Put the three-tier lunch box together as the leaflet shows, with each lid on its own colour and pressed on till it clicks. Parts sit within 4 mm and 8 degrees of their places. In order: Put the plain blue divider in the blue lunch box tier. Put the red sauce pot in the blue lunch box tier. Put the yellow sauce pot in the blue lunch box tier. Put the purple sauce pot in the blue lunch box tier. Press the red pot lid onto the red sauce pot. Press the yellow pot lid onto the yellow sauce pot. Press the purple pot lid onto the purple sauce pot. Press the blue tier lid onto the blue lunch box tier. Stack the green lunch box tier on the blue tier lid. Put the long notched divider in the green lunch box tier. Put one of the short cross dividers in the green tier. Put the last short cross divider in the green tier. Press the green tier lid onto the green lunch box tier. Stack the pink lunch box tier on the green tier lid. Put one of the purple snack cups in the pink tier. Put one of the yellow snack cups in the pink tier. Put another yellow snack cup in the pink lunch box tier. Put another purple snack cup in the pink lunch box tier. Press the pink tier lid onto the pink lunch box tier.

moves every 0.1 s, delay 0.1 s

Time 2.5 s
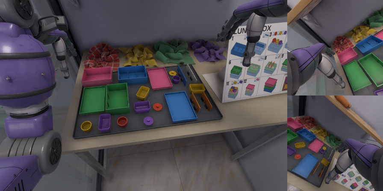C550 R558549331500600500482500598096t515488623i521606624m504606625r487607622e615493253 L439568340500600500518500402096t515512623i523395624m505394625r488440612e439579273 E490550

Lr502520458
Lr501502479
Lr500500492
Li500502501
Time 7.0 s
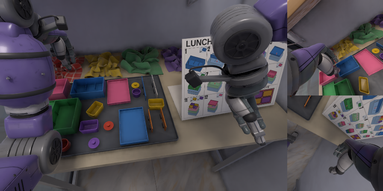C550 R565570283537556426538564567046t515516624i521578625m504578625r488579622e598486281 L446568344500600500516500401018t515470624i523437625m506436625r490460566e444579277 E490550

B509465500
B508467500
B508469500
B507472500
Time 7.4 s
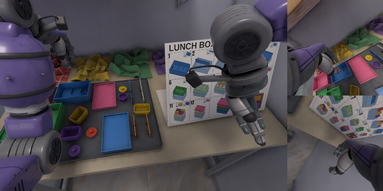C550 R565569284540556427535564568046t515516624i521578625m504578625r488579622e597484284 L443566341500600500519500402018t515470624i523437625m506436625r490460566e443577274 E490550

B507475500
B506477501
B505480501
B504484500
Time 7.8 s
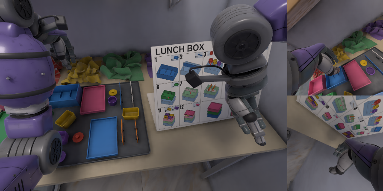C550 R561571282538556426537564567046t515516624i521578625m504578625r488579622e594486281 L441568342500600500517500401018t515470624i523437625m506436625r490460566e440579275 E490550

B503487499
B502491500
B501495500
hold
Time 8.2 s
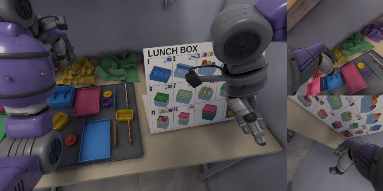C550 R559571283539556427536564568046t515516624i521578625m504578625r488579622e592486282 L439568342500600500518500402018t515470624i523437625m506436625r490460566e438579274 E490550

hold
hold
hold
hold
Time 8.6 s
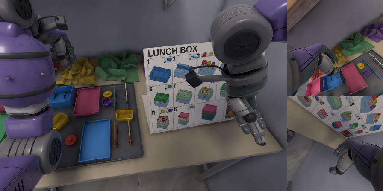C550 R559571283539556427536564568046t515516624i521578625m504578625r488579622e592486282 L439568342500600500518500402018t515470624i523437625m506436625r490460566e438579274 E490550

R500499500e498496499 L500501500
R500495500e494488497 Le500499497
R500491500e492481496 L500501500e501497494
R500488500e491477496 L500501500e501495491
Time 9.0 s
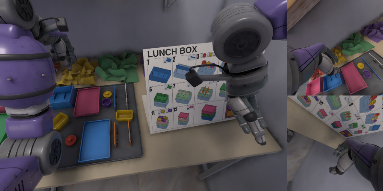C550 R556572283539556427536564568046t515516624i521578625m504578625r488579622e586485281 L436572342500600500518500402018t515470624i523437625m506436625r490460566e435582274 E490550

R500485500501500500500e491475496 Le501493489
R500483500e492474496 Le501491487
R500482500e492474496 L500502500e502490486
R500481500e492473496 Le502489486
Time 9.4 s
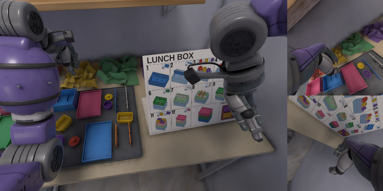C550 R561569283539556427536563568046t515516624i521578625m504578625r488579622e588477279 L440576341500600500518500402018t515470624i523437625m506436625r490460566e440582267 E490550

R500480500e492474496 Le502487486
R500482500e493477497 L500501499e501487486
R500485500e494479497 L500500499e501488488
R500488500e494483498 L500500500e501489490
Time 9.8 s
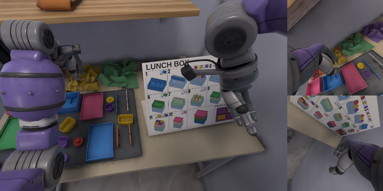C549 R560569288539556427536563568046t515516624i521578625m504578625r488579622e584475283 L439584347500600500518500402018t515470624i523437625m506436625r490460566e440584268 E490550

R500491500e495488499 L500499500e501492493
Re496493499 Le501495497
R500499500499500500500
hold
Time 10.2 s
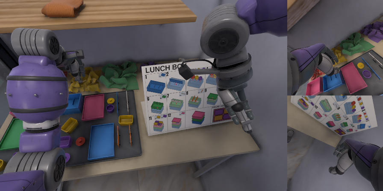C550 R561572292538555426537564567046t515516624i521578625m504578625r488579622e583477286 L442590352500600500516500401018t515470624i523437625m506436625r490460566e441588271 E490550

hold
hold
E512496
E538486
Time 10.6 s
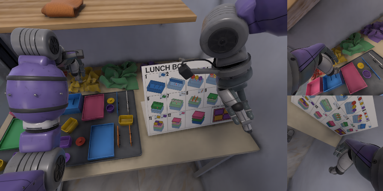C550 R561572292538555426537564567046t515516624i521578625m504578625r488579622e583477286 L442589352500600500516500401018t515470624i523437625m506436625r490460566e441588271 E491550

E571474
E597464
E606461
E595465
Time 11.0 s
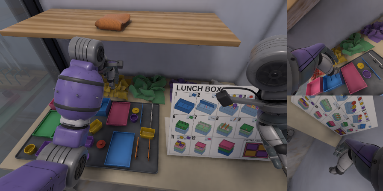C545 R574576272521555419551564557046t515516624i521578625m504578625r488579622e594481262 L471593358500600500494500400018t515470624i523437625m506436625r490460566e452592279 E511542

E566476
hold
hold
hold
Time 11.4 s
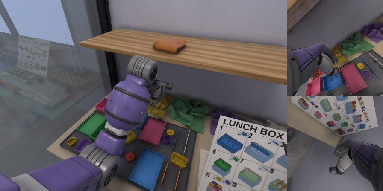C539 R579579245492555417568564537046t515516624i521578625m504578625r488579622e594484228 L510596360500600500461500408018t515470624i523437625m506436625r490460566e467595292 E524538

hold
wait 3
E500511
E500534
E500557
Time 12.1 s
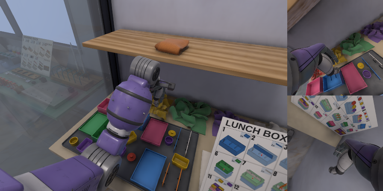C539 R579579244491555417568564536046t515516624i521578625m504578625r488579622e594484227 L512596360500600500459500409018t515470624i523437625m506436625r490460566e468595292 E524539

E500565
E500550
hold
hold
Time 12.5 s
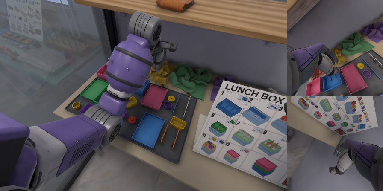C551 R582573245491555417568564535046t515516624i521578625m504578625r488579622e597478228 L517590361500600500459500409018t515470624i523437625m506436625r490460566e471588294 E524553

hold
hold
hold
hold
L503500499500505500500e493498504
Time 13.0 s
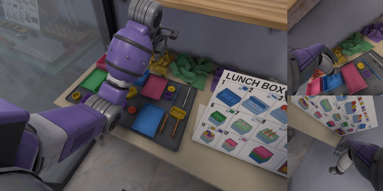C554 R580572247490555417568564535046t515516624i521578625m504578625r488579622e595477230 L515589364500600500458500409018t515470624i523437625m506436625r490460566e469588296 E524554

L506501497501510501500e485497507
L507504496501513502500e482497508
L509508495501516501500e482497507
L510510495501518501500
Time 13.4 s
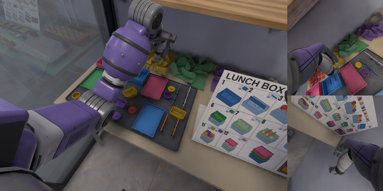C554 R580572247490555417568564535046t515516624i521578625m504578625r488579622e595477230 L518591362498600502442500419018t515470624i523437625m506436625r490460566e462586300 E524554

L509510495501518501500
L509511494501518501500
L510511494502517501500
L510512495502517501500
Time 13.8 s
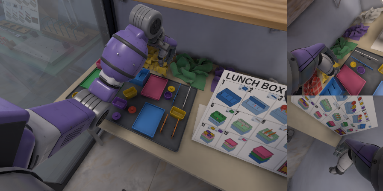C554 R580572247490555417568564535046t515516624i521578625m504578625r488579622e595477230 L522596360496600505422500438018t515470624i523437625m506436625r490460566e460587300 E524554

L509511495501517501500
L509511495501517501500
L510512494502517501500
L510512494502518500500
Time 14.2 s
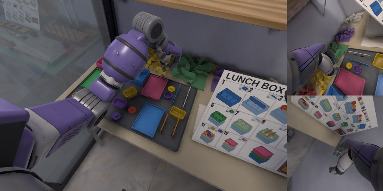C554 R580572247490555417568564535046t515516624i521578625m504578625r488579622e595477230 L526601357496600508408500460018t515470624i523437625m506436625r490460566e459586300 E524554

L509512495502518500500
L509512495502517500500
L509513494502517500500
L509513494502517500500
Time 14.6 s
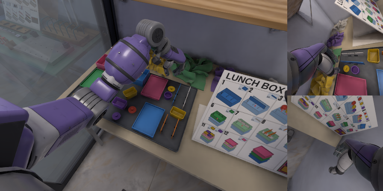C554 R580572247490555417568564535046t515516624i521578625m504578625r488579622e595477230 L531607355499599512401500487018t515470624i523437625m506436625r490460566e459586301 E524554

L509513495502517500500
L509514495502517500500
L509515494502518500500
L509515495502517500500
